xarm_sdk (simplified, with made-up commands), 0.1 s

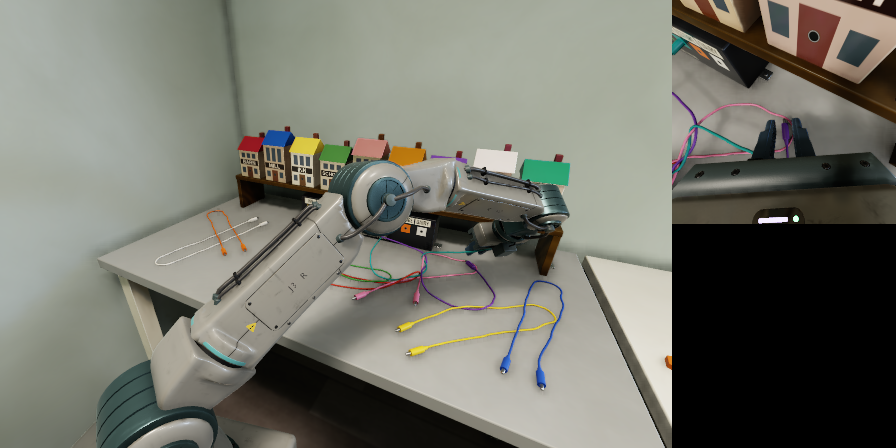R 595 -458 55, 59 24 -77, 37 -93 0, 21. Base. Camera -112 -253 430, 88 19 -43, 21 -98 1
arm.set_servo_cartesian([594.9, -457.8, 54.7, 179.9, -39.7, 22.0])
arm.set_gripper_position(164)
base.move(0.0, 0.0, 0.0)

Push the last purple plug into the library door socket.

arm.set_servo_cartesian([594.9, -457.8, 39.0, 179.7, -40.0, 22.7])
arm.set_gripper_position(145)
